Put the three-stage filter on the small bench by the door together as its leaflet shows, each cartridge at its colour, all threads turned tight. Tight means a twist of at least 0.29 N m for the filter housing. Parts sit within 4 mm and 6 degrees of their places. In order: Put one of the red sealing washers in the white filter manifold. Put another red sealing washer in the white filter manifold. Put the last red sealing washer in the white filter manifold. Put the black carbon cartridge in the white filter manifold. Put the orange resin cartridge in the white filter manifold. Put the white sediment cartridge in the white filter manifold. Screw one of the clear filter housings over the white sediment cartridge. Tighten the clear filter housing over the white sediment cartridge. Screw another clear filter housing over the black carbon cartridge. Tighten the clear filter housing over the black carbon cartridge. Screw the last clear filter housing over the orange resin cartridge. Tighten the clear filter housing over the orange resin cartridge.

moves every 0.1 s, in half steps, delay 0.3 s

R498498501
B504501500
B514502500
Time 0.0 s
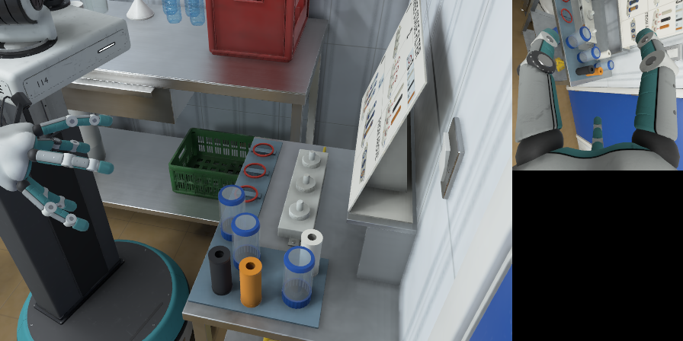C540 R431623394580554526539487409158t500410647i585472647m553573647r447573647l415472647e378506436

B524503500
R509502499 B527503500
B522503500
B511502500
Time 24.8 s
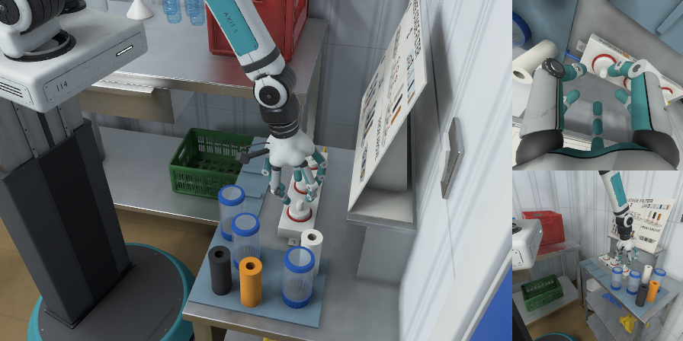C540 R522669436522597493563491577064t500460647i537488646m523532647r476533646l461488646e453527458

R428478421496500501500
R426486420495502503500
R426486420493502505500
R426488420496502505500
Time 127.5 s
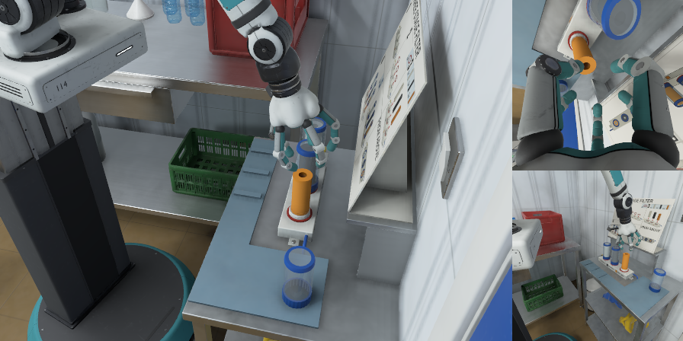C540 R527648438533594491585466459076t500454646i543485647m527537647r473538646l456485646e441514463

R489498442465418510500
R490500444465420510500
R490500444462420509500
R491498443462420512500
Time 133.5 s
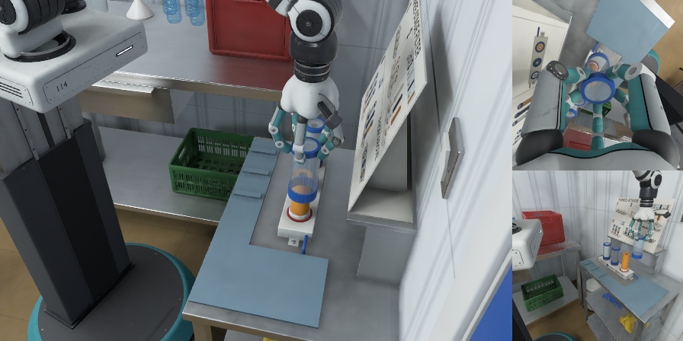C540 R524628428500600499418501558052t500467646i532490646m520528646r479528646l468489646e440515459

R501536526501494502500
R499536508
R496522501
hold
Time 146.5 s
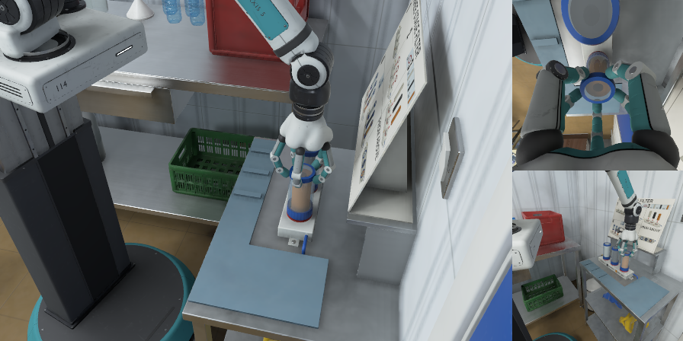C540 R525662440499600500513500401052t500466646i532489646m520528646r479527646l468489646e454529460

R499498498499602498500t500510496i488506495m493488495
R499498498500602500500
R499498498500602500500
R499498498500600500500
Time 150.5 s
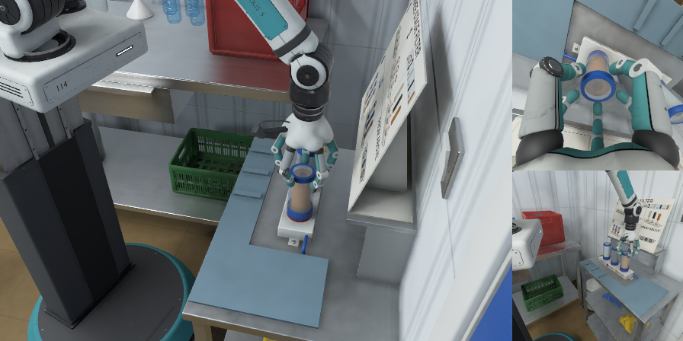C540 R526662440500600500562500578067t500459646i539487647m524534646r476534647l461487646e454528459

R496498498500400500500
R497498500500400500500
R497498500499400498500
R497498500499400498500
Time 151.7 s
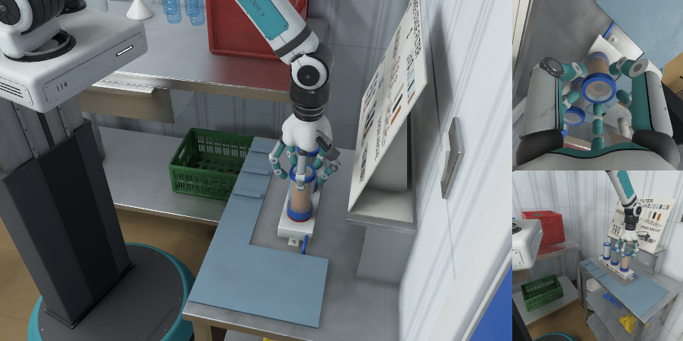C540 R526662440500600500414500550067t500459646i539487647m524534646r476534647l461487646e454529459

R497498500500518500500t500510500i495502500m494491500r503496500l509503500
R497498500500536500500t500504500i495502500m497496500r503496500l505501500
R497498500499558498500i500500499m500501500r500500499l501500500
R497498500499580498500t500502499i494503498m495495498r504494498l505501498
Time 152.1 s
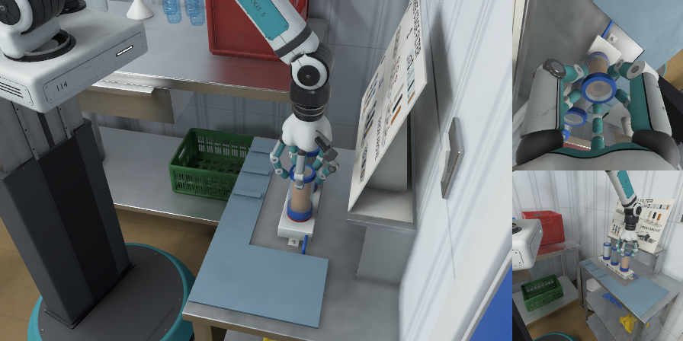C540 R526662440500600500417500556057t500464646i534489647m522530647r479529647l466489647e454529459

R497498500502594499500t500507498i489504496m492490496r507490496l510503496
R497498500502600499500t500510496i484506494m489487494r509487494l514504494
R497498500500604500500r508488495
R497498500500604500500i486507494
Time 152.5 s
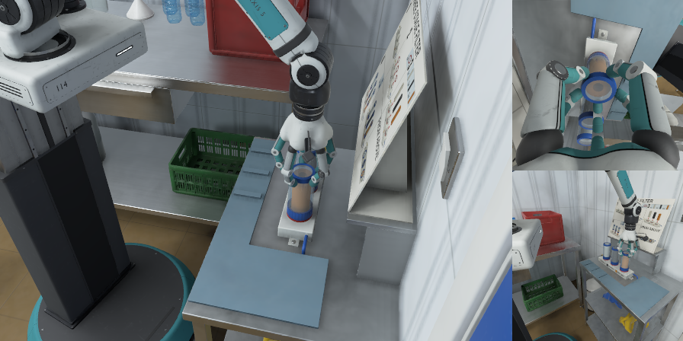C540 R526662440500600500462500593054t500466646i533488647m522529647r480528647l468490646e454529459

R498496501500602500500m491488494r508489495
R498496501500602500500l513505495
R498496501499604498500
R498496501499604498500
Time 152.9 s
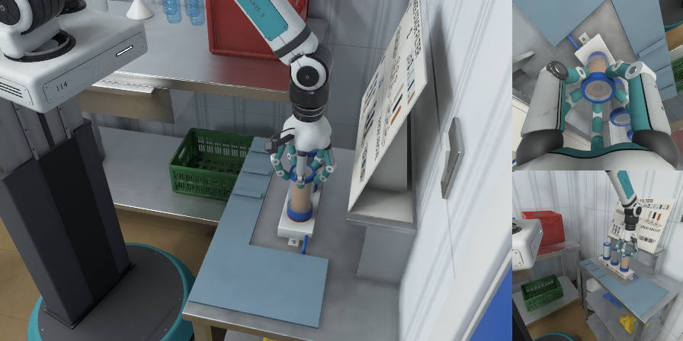C540 R525662439500600500539500592052t500466646i533488646m521528647r480527646l469489646e454529459

R500496500502602499500
R500496500502602499500
R500496500499602498500
R500496500499602498500
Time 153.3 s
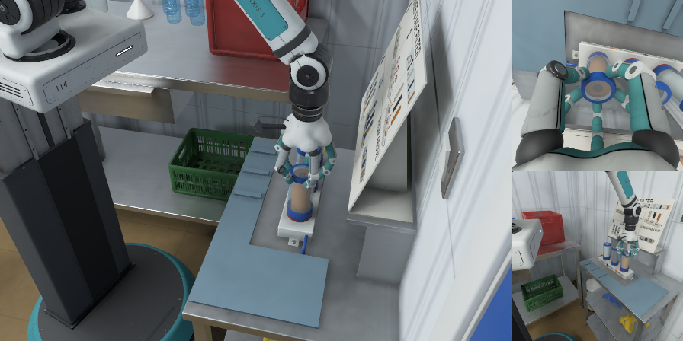C540 R525662439500600499589501546052t500466646i532488646m521528646r480527646l469489646e454529460

R500496500502604499500
R500496500502604499500i487507495m493489495r509490495
R500496500499602498500
R500496500499602498500
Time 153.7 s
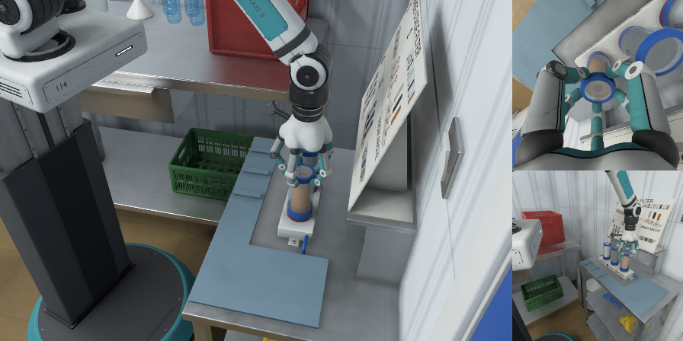C540 R525662439499600500592500460052t500466646i532488646m521528646r479527646l469489646e454529459

R502496499500604497500
R502496499500604497500
R502496499499602498500
R502496499499600498500
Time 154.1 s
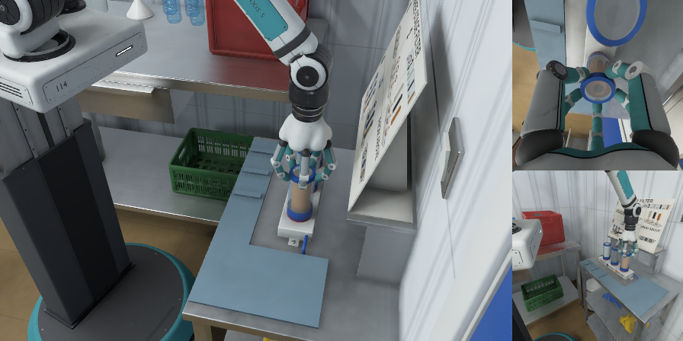C540 R525662440500600500537500407052t500467646i532488646m521528646r480527646l469490646e454529459

R502496499500590497500
R500496497500576497500
R500496497500560500500
R500496497500546500500
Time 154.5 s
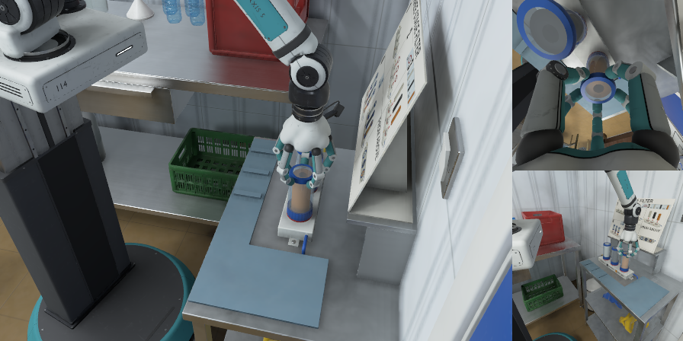C540 R525662440500600500464500407053t500467646i532489646m521529646r480528646l468490646e454529459

R500496497499534498500i488510495m490489495r506487495l515501495
R500496497499524498500i489512495m488490495r504486495l515498495
R500496497499514498500i490514495m487492495r503484495l516495494
Ri491515495m486493495r502483495l517494494
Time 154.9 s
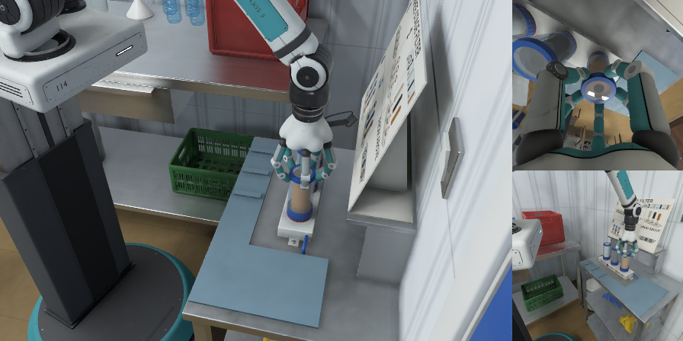C540 R525662440500600500435500424053t500467646i531485646m524526646r483530646l468494646e454529459

hold
Ri491516495m485493495r501483495l517492494
R499496498500506500500t500510497i491517495m485493495r501482495l518492494
R499496498500512500500t500510496i490517494m484492494r501481494l519492493
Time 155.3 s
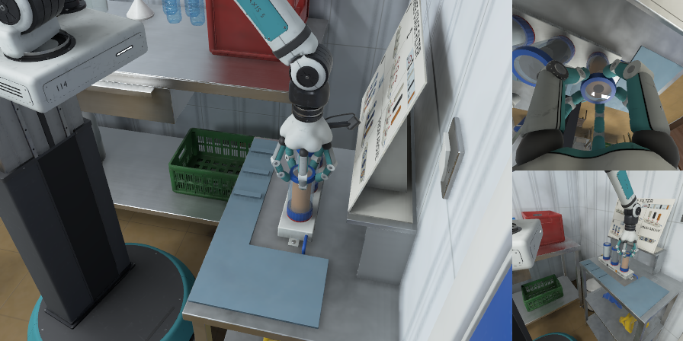C540 R525662440500600500430500429053t500467646i530485646m524526646r483530646l467494646e454529460

R499496498499518498500
R498496497499516498500m484493494r501480493
Rt500510496
hold
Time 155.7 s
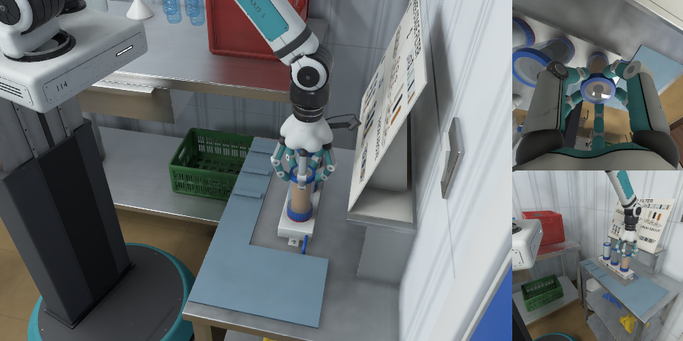C540 R526662440500600500426500432052t500467646i530485646m523527646r482530647l467493646e454529460

hold
R499496498t500505499i494506498m493496498r502491498l509499498
R499494498t500501500i500499500m501500500r501500500l501500500
Rt500500499r500501500l500500499
R499492498t500500499i500498500m501501500l500499500
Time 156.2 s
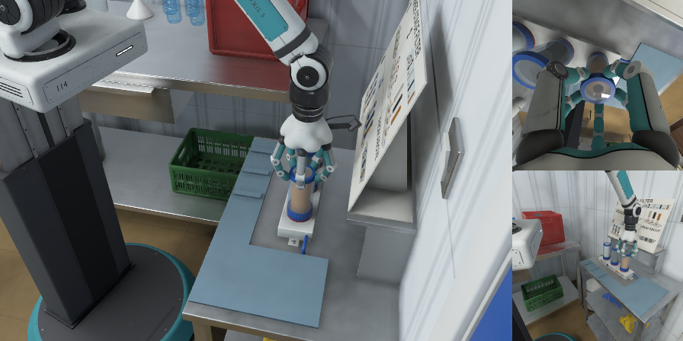C540 R525662440500600500425500433052t500467646i531488646m521527646r482529646l467493646e454529459

R497484500t500500499i500499500m501501500r499500500
R497472500t500499500i501499500m501501500l500499500
R497450500t500495500i505498500m503504500r497503499l497498499
R494432499t500491501i509499500m504507500r493505499l493495499
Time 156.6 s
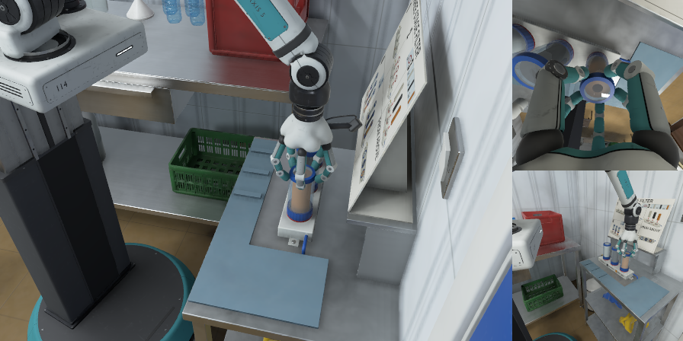C540 R526662439500600499424500435056t500465646i532485647m523528646r482532647l464494647e454529460

R483422504499500496500t500488501i512499500m505510500r491507500l490493500
R470420506498500490500t500488500i513499500m506511500r491508500l489493500
R450430513496500481500t500488500i513499500m506511500r492509500l489494500
R431448517494500475500t500488500i513498500m507511500r493509500l489495500
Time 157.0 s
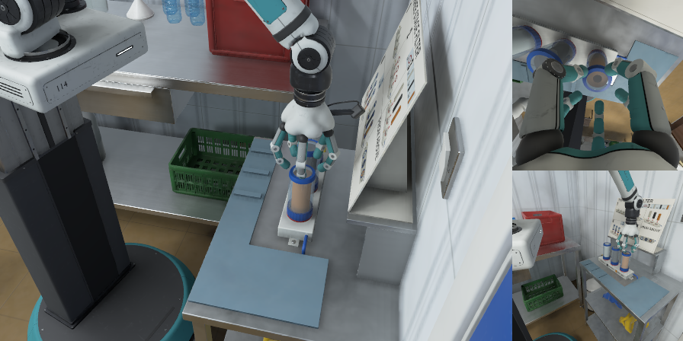C540 R525650440501600499424500436067t500459646i537484647m526532646r477535646l460490646e447520462

R419464520492500471500t500488500i512497500m507511500r493510500l489496500
R417474521492500471500t500488500i512496500m507510500r493510500l488496500
R423480520492500471500t500489500i512496500m507510500r492510500l488496500
R432484518494500475500t500489500i512496500m507510500r492510500l488496500
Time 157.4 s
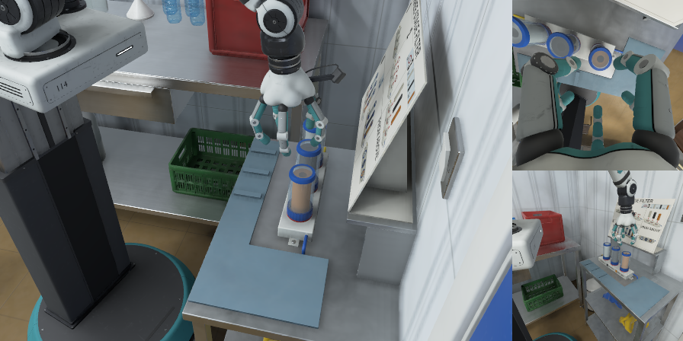C540 R514636443517598495424510435095t500444647i552483647m533545647r468545647l448483646e428504467

R450490513496500483500t500489500i511497500m507510500r493510500l489496500
R470494506498500490500t500488500i511497500m507510500r493509500l489496500
R487496502t500489500i511497500m507509500r493509500l489496500
Rt500489500i511496500m507509500r493509500l489497500
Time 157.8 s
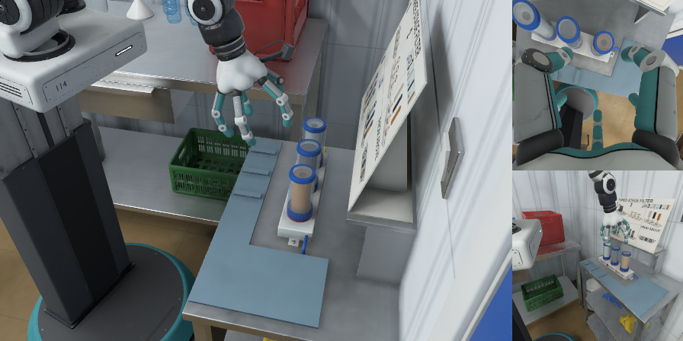C540 R499632447537592490428522434124t500430647i566478647m541557647r459556647l434478647e411497472

Rt500488500i511496500m506508500r493509500l489497500
Rt500492500
Rr498503500
Ri501500500
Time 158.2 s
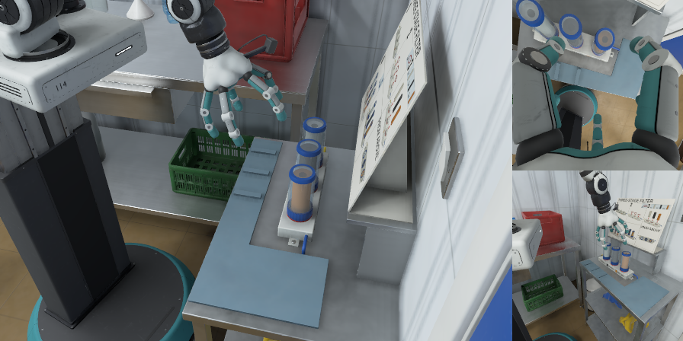C540 R497632448540591489428523434149t500417647i578475647m549567647r452567647l422474647e409496472

Rt500501500
hold
hold
hold
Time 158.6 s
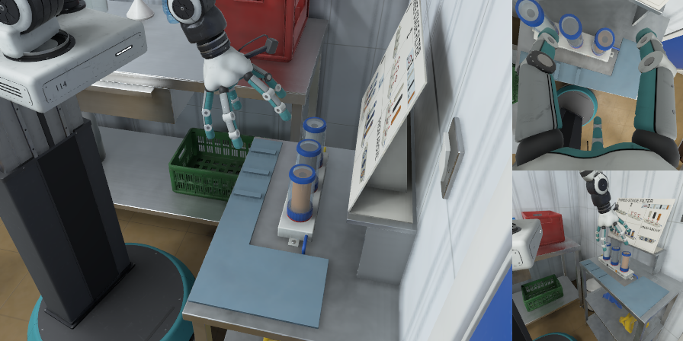C540 R497632448540591489428523434158t500409647i586472647m553573647r447573647l414472647e409496472

hold
hold
hold
hold
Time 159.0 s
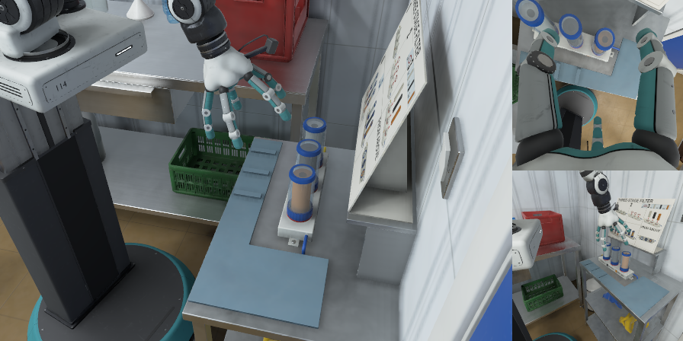C540 R497632448539591489428523434158t500410647i586472647m553573647r447573647l414472647e409496472

hold
hold
hold
hold
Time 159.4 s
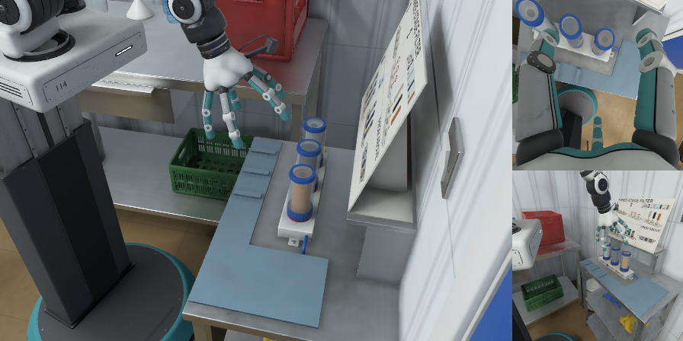C540 R497632448539591489428523434158t500410647i586472647m553573647r447573647l414472647e409496472

done
